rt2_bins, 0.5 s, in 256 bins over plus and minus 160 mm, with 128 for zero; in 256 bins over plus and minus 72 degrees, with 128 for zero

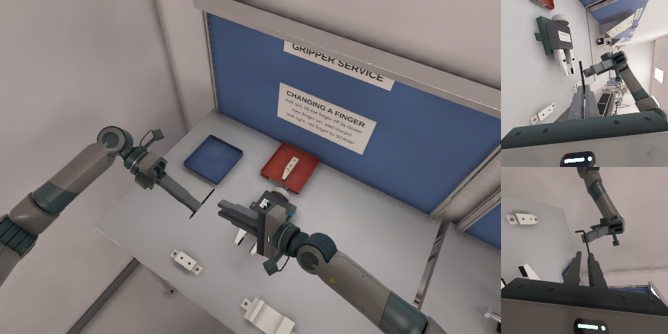R 575 -43 182, 34 91 -22, 41 7 91, 17. L 565 32 185, -31 -86 -41, -15 -39 91, 5. Base. Camera 215 -200 906, 57 14 -81, 22 -97 -1

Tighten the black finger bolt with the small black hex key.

0 130 141 130 126 101 132 222 128 128 128 128 128 128 255 128 128 128
